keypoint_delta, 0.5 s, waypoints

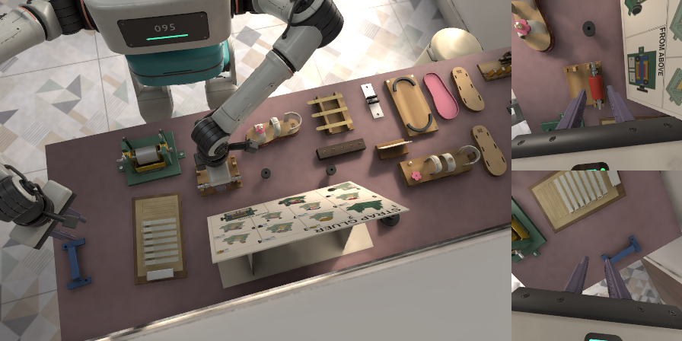R -398 882 163, 0 100 0, -44 0 -90, 36. L -63 925 306, 0 100 0, 25 0 -97, 47. Base. Camera 999, 4 94 33, 100 -4 0

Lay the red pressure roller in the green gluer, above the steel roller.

R471537432527501468471501531 L500500500499500505501500496 B500500500
